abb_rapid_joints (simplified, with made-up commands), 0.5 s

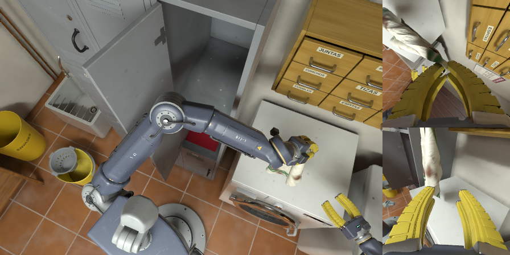R joints 28 64 -11 74 -70 90 -102, 598 -517 1114, 45 87 -21, 89 -46 0, 52. L joints 135 -10 -113 82 103 -46 -164, 619 -295 1348, 64 -46 -61, 70 2 72, 0. Camera 131 -128 2229, 31 25 -92, 60 -80 -1
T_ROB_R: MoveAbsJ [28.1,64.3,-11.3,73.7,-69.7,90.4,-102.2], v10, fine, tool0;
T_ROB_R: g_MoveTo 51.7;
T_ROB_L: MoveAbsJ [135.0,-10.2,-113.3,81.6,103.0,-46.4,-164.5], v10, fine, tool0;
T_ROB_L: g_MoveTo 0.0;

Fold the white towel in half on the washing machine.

T_ROB_R: g_MoveTo 50.5;
T_ROB_L: g_MoveTo 0.2;
